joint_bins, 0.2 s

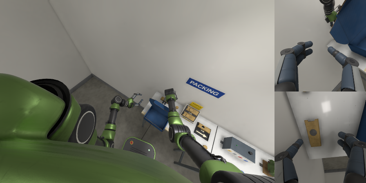R joints -15 23 59 -26 -50 -137, 644 -112 73, -1 0 -100, -95 30 1, 95, tips 0 -57 146, 12 55 147, -12 55 147. L joints 17 -14 101 55 -84 -33, 500 141 200, 81 -57 -15, -49 -51 -71, 40, tips 0 29 146, 12 -28 146, -12 -28 146. Torso joints 812. Base. Camera 98 25 964, 50 19 -84, 35 -94 0

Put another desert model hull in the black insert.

127 131 121 126 131 132 192 128 128 128 128 128 128 128 128 128 128 128 128 128 128 128 81 128 128 128 128 128 128 128 128 128 128 128 128 128
